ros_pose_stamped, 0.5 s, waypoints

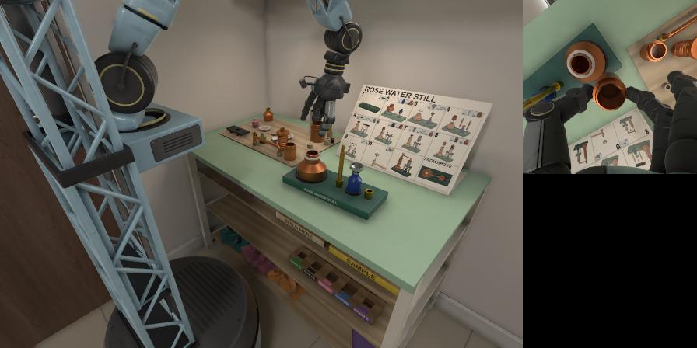R 557 -239 938, -12 14 -98, 64 77 3, 45, tips 0 -36 175, 30 94 177, 0 33 178, -30 96 176. Base. Camera -205 -707 1285, 60 61 -52, 68 -73 -5
pose: {position: {x: 0.5574, y: -0.2385, z: 0.9375}, orientation: {x: -0.339, y: -0.936, z: -0.047, w: 0.080}}
gripper: {position: 0.0453}
thumb: {thumb_x: 0.0000, thumb_y: -0.0356, thumb_z: 0.1754}
index: {index_x: 0.0303, index_y: 0.0945, index_z: 0.1766}
middle: {middle_x: 0.0000, middle_y: 0.0330, middle_z: 0.1776}
ring: {ring_x: -0.0303, ring_y: 0.0960, ring_z: 0.1762}
base: {forward: 0.0000, left: 0.0000, turn_left: 0.000}

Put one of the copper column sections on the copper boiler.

pose: {position: {x: 0.5133, y: -0.2802, z: 0.9472}, orientation: {x: -0.340, y: -0.936, z: -0.046, w: 0.083}}
gripper: {position: 0.0303}
thumb: {thumb_x: 0.0000, thumb_y: -0.0259, thumb_z: 0.1731}
index: {index_x: 0.0303, index_y: 0.0944, index_z: 0.1767}
middle: {middle_x: 0.0000, middle_y: 0.0190, middle_z: 0.1743}
ring: {ring_x: -0.0303, ring_y: 0.0959, ring_z: 0.1762}
